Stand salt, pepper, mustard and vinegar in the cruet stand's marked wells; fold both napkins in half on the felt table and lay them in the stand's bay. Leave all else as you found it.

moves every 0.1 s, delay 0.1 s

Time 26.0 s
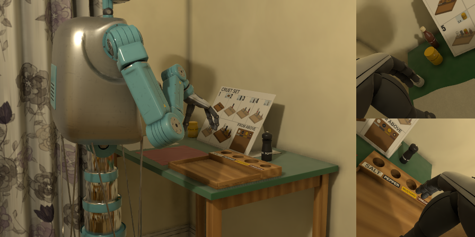C510 R520585671500600500594500533096t515488623i521606624m504606625e489574600 L471578807500600500437500423062t515491625i521415626m504415625e395566772

R500522500e494527505 L500522500e502523499
R500522500e494527506 L500522500e502523498
R500520500e493527506 L500521500e503523498
R500519501e483531513 L500519500e503523499
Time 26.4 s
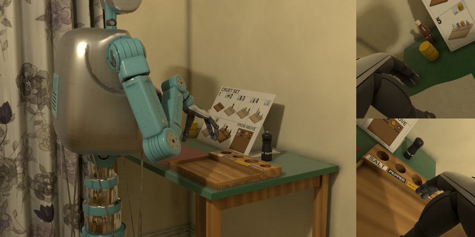C510 R520595671500600500594500533096t515488623i521606624m504606625e487586602 L471588807500600500437500423062t515491625i521415626m504415625e396576771

R501516501e481532519 L500515500e504522501
R501511501e489522514 L500509500e504516501
Le503507500
hold
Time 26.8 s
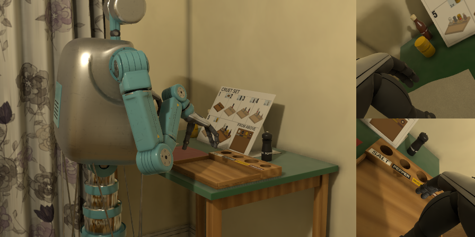C510 R520601672500600500594500533096t515488623i521606624m504606625e481598608 L471594807500600500437500423062t515491625i521415626m504415625e397585771

hold
hold
L500501500
L500499504500499500500
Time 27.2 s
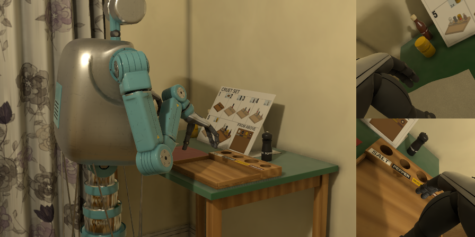C510 R520601672500600500594500534096t515488623i521606624m504606625e481598608 L471594807500600500437500423062t515491625i521415626m504415625e398585771

L501495513500496500500
L502491524500492500500
L503487535500488500500
L504486541500486500500
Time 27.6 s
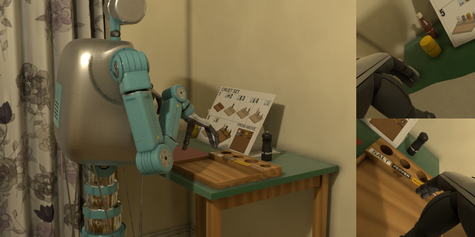C510 R520601672500600500594500534096t515488623i521606624m504606625e481598608 L472592813500600499441500419062t515491625i521415626m504415625e400584774

L506486543500485500500
L508488542501484500500
L511492541501484500500
L514498539501485500500
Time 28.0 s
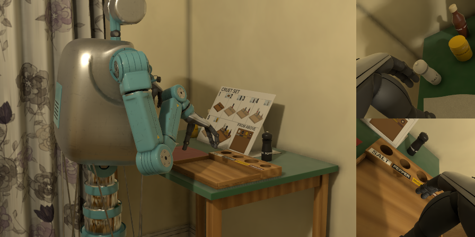C510 R520601672500600500594500534096t515488623i521606624m504606625e481598608 L475586830500600499460499408062t515491625i521415626m504415625e410579784

L518504537501486500500
L520508533501488500500
L518509525501491500500
L514508515501494500500
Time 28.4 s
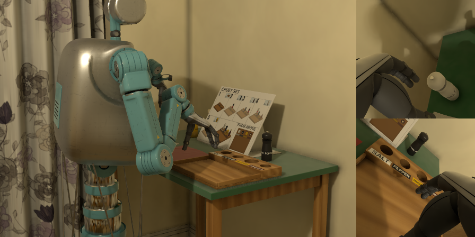C510 R520601672500600500594500534096t515488623i521606624m504606625e481598608 L482587846500600499480499402062t515491625i521415626m504415625e421573791

L507505506
hold
hold
hold
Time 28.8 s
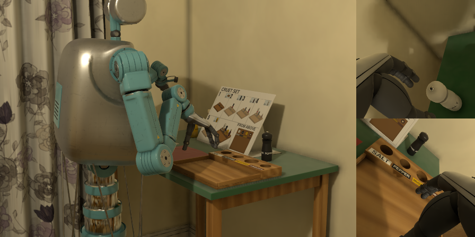C510 R520601672500600500594500534096t515488623i521606624m504606625e481598608 L485589850500600500486500401062t515491625i521415626m504415625e425572792

L507506507
L513513513
L512519511
L506522506
